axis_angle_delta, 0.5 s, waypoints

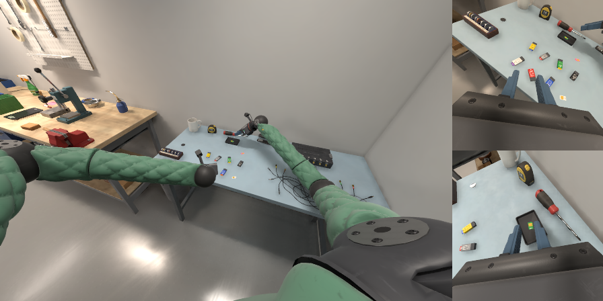R 948 -500 96, 66 39 -65, 51 -86 0, 27. L 689 -174 128, 79 -23 -57, -28 -96 0, 36. Camera 143 -41 682, 71 -32 -63, -41 -91 0

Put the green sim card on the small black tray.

right position: -1.8 -1.1 3.8; rotation: 0.48 -0.88 0.00 5.5
left rotation: 0.30 0.58 -0.76 0.3
